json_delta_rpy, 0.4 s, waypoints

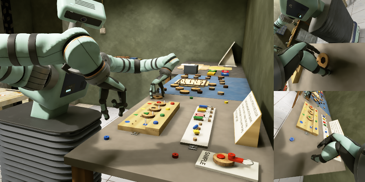R 504 -317 915, 0 0 -100, 50 87 0, 18, tips 13 18 105, 13 61 106, 5 36 63. L 445 297 812, 11 -8 -99, 56 83 0, 42, tips 13 -2 105, 13 -77 105, 5 -37 63. Base. Camera 776 -846 1118, -35 91 -23, 93 37 1

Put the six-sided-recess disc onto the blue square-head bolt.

{"right": {"position": {"x": 0.0, "y": -0.1, "z": -0.1}, "thumb": {"thumb_x": -0.2, "thumb_y": 0.0, "thumb_z": 0.0}, "index": {"index_x": 0.0, "index_y": -0.1, "index_z": 0.0}, "middle": {"middle_x": 0.0, "middle_y": 0.1, "middle_z": -0.7}}, "left": {"position": {"x": -0.1, "y": -0.1, "z": -0.5}, "grip": 0.21, "thumb": {"thumb_x": 0.9, "thumb_y": -14.4, "thumb_z": -0.5}, "index": {"index_x": 0.9, "index_y": 15.2, "index_z": -0.5}, "middle": {"middle_x": 0.0, "middle_y": 0.0, "middle_z": -3.0}}, "base": {"forward": -0.1, "left": 0.2, "turn_left": 0.0}}
